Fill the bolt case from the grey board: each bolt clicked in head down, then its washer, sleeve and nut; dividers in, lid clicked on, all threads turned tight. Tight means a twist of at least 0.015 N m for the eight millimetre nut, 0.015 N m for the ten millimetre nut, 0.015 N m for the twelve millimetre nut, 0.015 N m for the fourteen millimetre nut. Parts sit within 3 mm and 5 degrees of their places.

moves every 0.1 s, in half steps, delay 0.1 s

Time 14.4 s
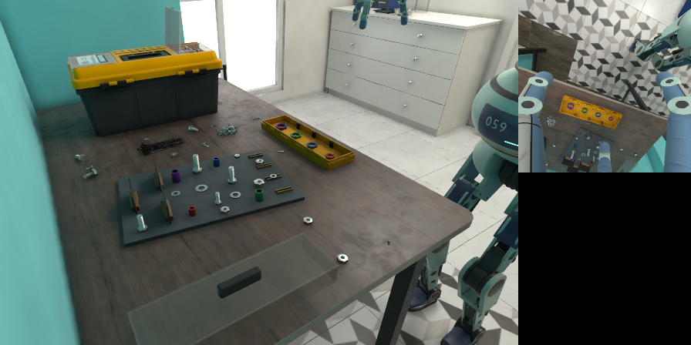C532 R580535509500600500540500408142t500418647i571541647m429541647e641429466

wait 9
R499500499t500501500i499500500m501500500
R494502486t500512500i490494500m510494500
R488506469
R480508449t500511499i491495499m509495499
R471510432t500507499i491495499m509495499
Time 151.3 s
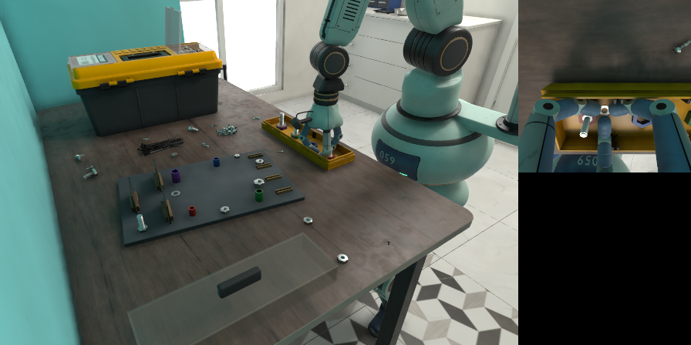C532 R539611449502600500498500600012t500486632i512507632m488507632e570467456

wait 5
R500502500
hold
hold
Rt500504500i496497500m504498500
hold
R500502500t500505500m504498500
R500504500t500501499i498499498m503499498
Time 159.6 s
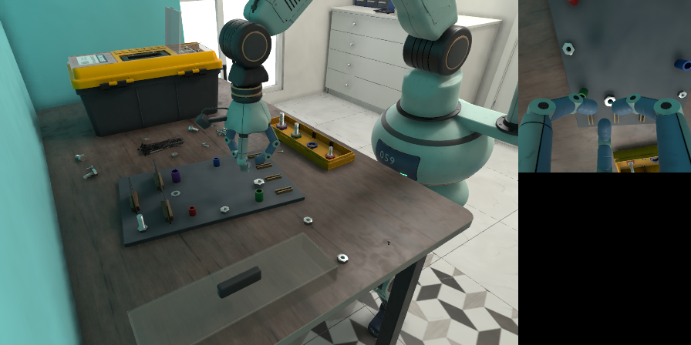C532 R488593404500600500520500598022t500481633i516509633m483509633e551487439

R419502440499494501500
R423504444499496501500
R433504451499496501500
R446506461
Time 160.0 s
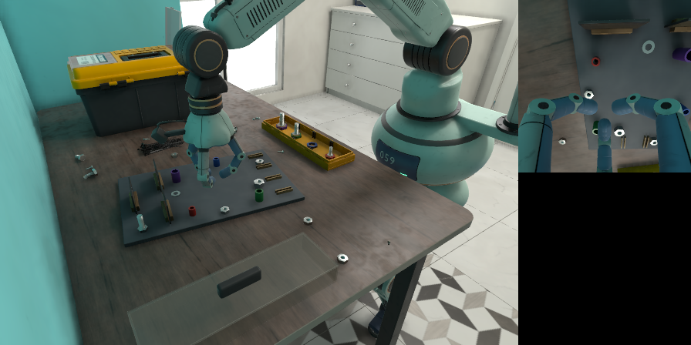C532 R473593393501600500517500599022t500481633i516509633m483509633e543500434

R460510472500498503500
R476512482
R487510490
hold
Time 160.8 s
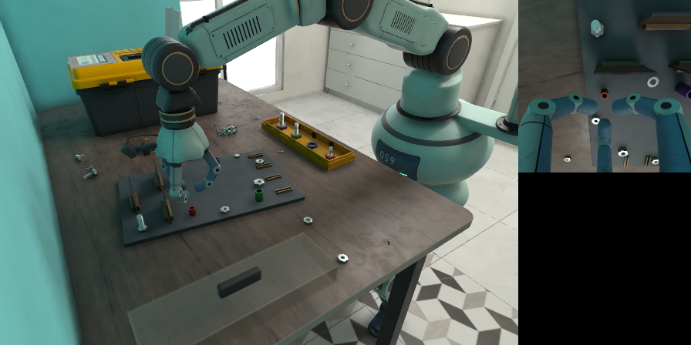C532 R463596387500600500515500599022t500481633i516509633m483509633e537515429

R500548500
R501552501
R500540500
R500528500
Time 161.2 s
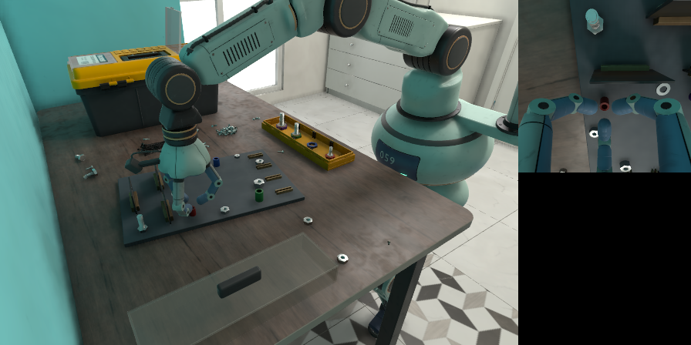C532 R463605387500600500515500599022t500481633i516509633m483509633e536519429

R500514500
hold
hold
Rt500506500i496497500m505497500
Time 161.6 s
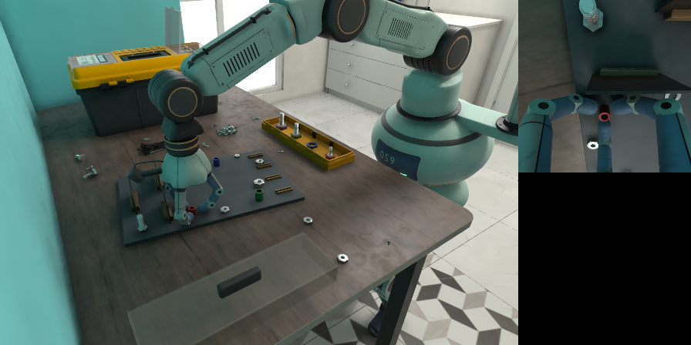C532 R463609387500600500515500599022t500481633i516509633m483509633e535521428

hold
Ri496497500m505497500
Rt500505500i495498500m505497500
Rt500505500i495498500m505497500
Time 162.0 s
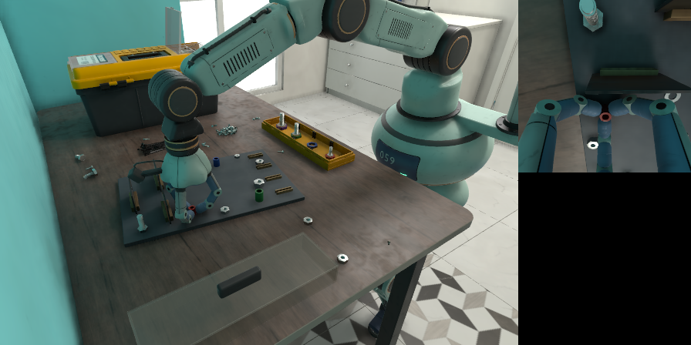C532 R463609387500600500515500599010t500488633i512507633m488506634e536521429

Rt500500499i498499499m502499498
Rt500502497i496497496m505497495
Rt500503496i494497494m506497494
hold
Ri495498497m505498497
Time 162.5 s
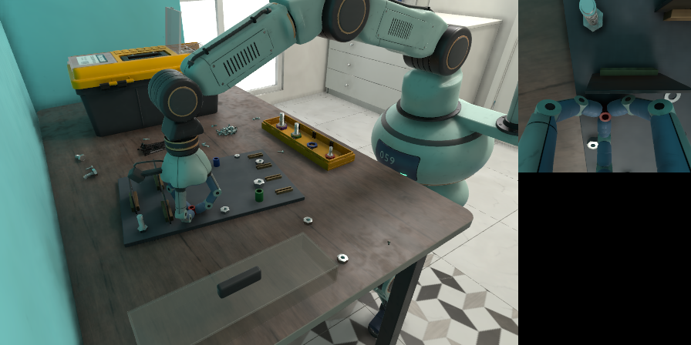C532 R463609387500600500515500599009t500488632i512506632m489506632e536521429

hold
hold
R500488500
R500474500
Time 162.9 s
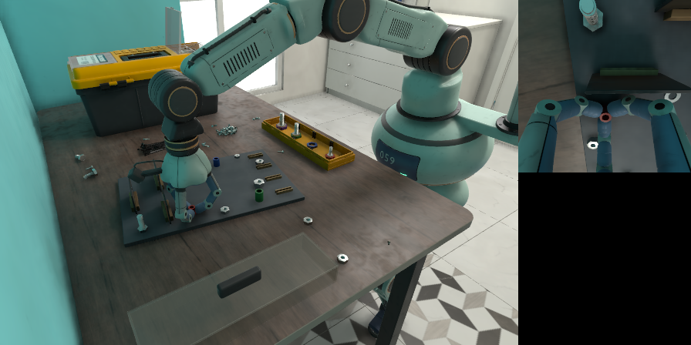C532 R463609387500600500515500599009t500488632i512506632m489506632e536521429

R500454500
R506440503499502499500
R530438521499504499500
R556450541500506500500
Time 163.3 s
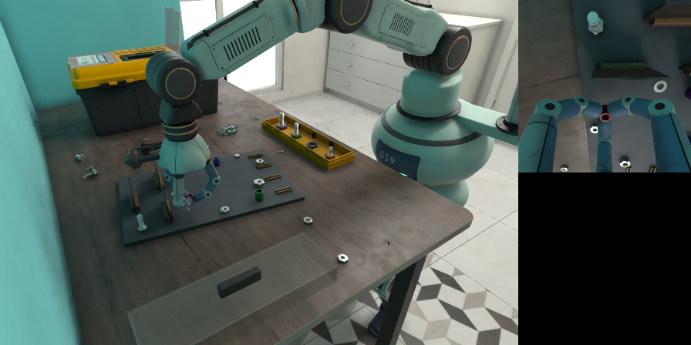C532 R465598387500600499516501599009t500488632i512506632m489506632e539511431

R573466555501508501500
R580486559501508499500
R583496561501506499500
R583498561501506499500
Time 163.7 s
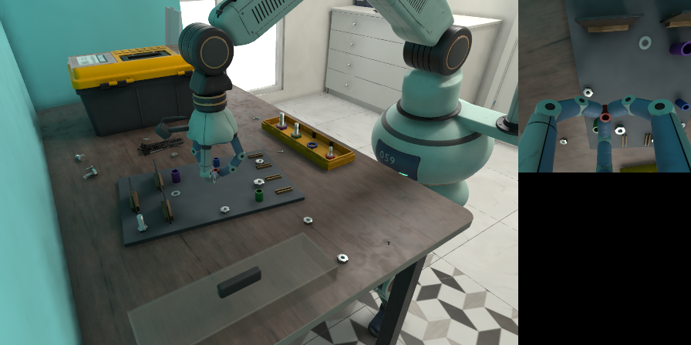C532 R481592399499600500521501598009t500488632i512506632m489506632e550488438

R584500563501508499500
R584500560501508499500
R583500559501506499500
R583500561501506499500
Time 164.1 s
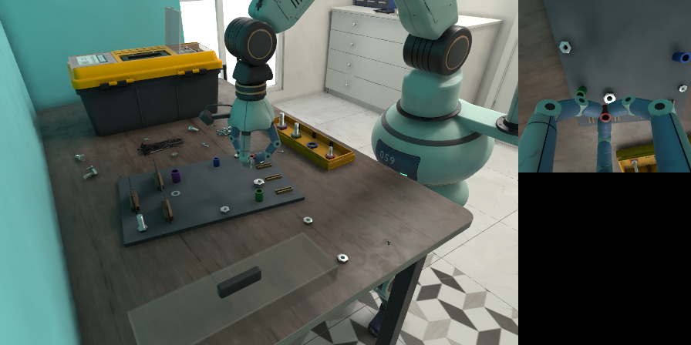C532 R499592412499600500527501596009t500488632i512506632m489506632e562475445

R583500561501508499500
R581500560501508499500t500502499i495497496
R581500560501508499500
R583500559501508499500
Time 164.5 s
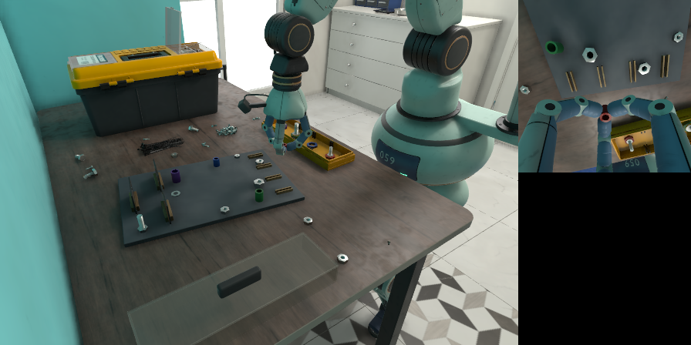C532 R517592425499600500532500595009t500488632i511506632m489506632e573466453

R583500559501506499500
R580502559501506499500
R573508555501508499500
R564516546
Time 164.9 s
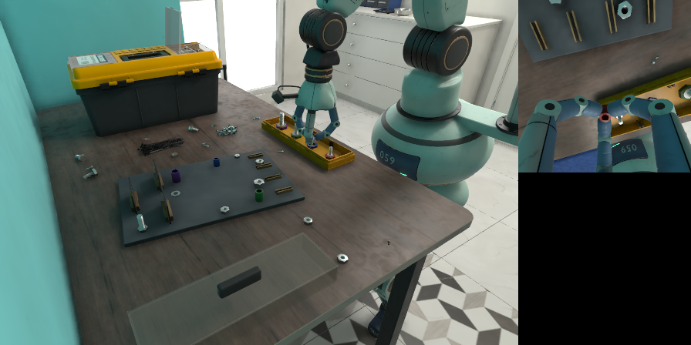C532 R532592436499600500536500593009t500488632i512506632m489506632e582461458

R550524535501504499500
R534530525
R517530514
R506524506
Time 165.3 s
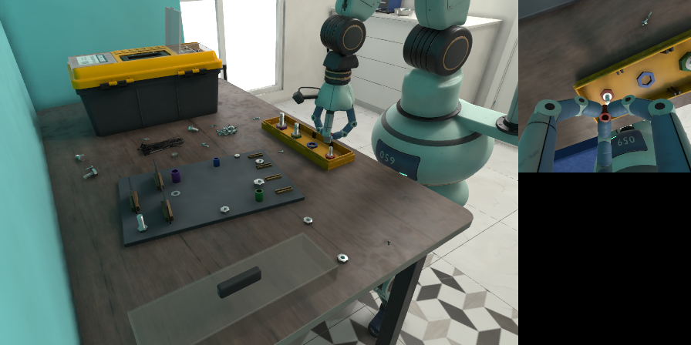C532 R544597444499600501540500592009t500488632i512506632m489506632e585460460

R501512501
R500504500
hold
hold
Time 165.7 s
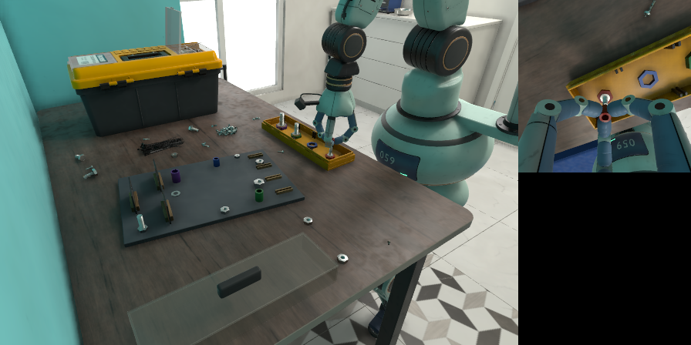C532 R544601445499600501539499592009t500488632i512506632m489506632e583461459

R500504500
R500508500497500500500
R500506500
R500504500
R501506501
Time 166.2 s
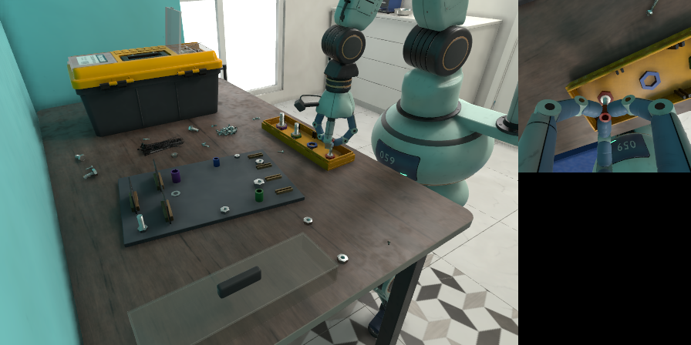C532 R544602445499600500539500592009t500488632i512506632m489506632e582461458

R500510500
R500516500
R500520500
R500524500
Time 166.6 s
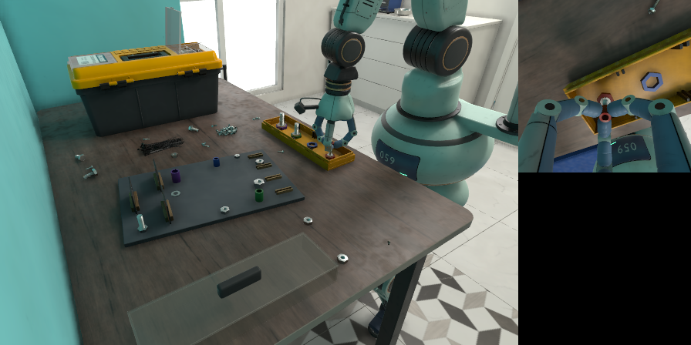C532 R544605445499600500539500592009t500488632i512506632m489506632e578463457

R500522500
R500514500
hold
hold
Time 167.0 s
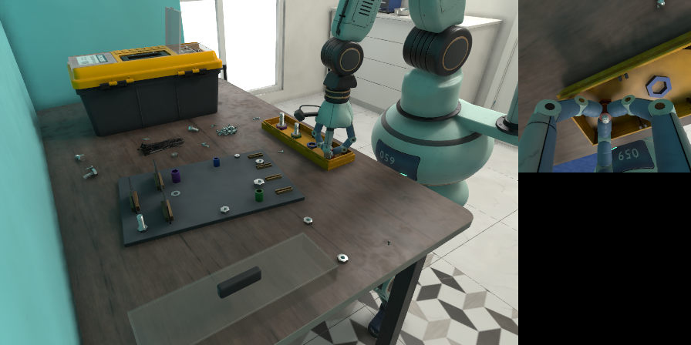C532 R544608445499600500539500592009t500488632i512506632m489506632e575465455

Ri496498498m504498498
Rt500501499i499499499m501499499
Rt500499500i501501500m499501500
Rt500497500i503502500m497502500
Rt500495500i504502500m496503500
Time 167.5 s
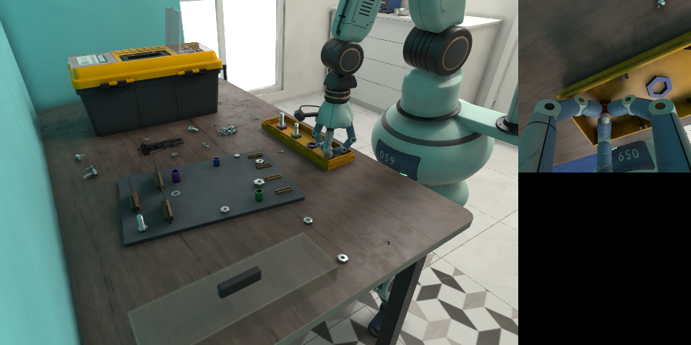C532 R544608445499600500539500592011t500487632i512506632m488506633e575465455

Rt500492500i506504500m493504500
Rt500494500i504503500
Rt500494501m493505501
Rm493505502
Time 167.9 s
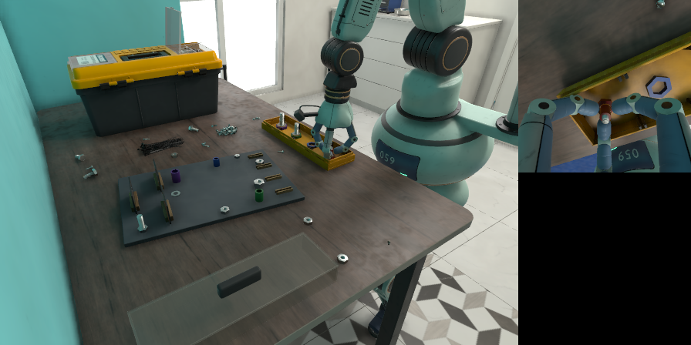C532 R544608445499600500539500592020t500483631i517510632m485507631e575465455

Rt500494502m493506502
R500500500t500494503m493507503
R500484500t500493503m492507503
R499466499m493507504
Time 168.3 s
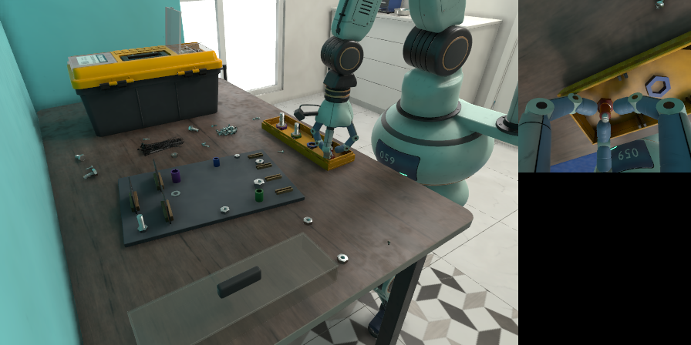C532 R544607445500600500539500592025t500479632i518510632m482510631e575464456

R490446490500496500500t500499501m499501502
R477436478501490499500t500503500m503498500
R456448454501486499500t500503499m504496499
R434470433500482500500m503497499
